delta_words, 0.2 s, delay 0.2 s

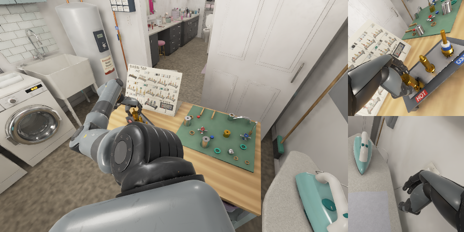R 519 441 -206, 0 100 0, 92 0 40, 34, tips 17 21 123, 26 72 125, 6 72 125, -15 72 121. L -248 582 656, 0 100 3, -86 1 -52, 32, tips 16 -22 124, 26 -71 124, 6 -71 124, -13 -42 57. Base. Head 77 43. Camera 1550, 0 68 74, 100 0 0

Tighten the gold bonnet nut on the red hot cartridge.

R right 0 tipaway 0 open 1t500500500i500500500m500500500r500500500 L right 3 ccw 50 open 12t501505500i500494500m500494500r500501505 B500500500
